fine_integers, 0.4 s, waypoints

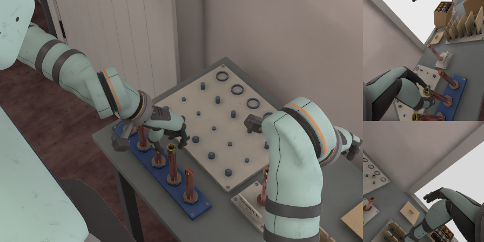R 448 -129 269, 0 0 -100, 100 0 0, 81, tips 13 -10 103, 18 89 104, 3 90 105. L 345 145 121, -1 -1 -100, -93 37 1, 16, tips 13 -20 105, 13 -59 106, 6 -37 62. Base. Camera 2 -404 998, 35 52 -78, 80 -60 -4
44807,-12933,26933,-22219,-22205,56,8060,1264,-1033,10331,1783,8897,10428,340,8962,10529,34545,14495,12118,17579,-25891,9,1602,1268,-1956,10455,1296,-5940,10578,564,-3697,6185,0,0,0

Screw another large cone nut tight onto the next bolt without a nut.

44871,-13031,26891,-22224,-22206,41,8060,1258,-1031,10331,1785,8896,10429,337,8960,10529,34612,14375,12164,26215,-17256,18,1582,1251,-1902,10452,1294,-5934,10575,562,-3702,6200,-3,-4,2
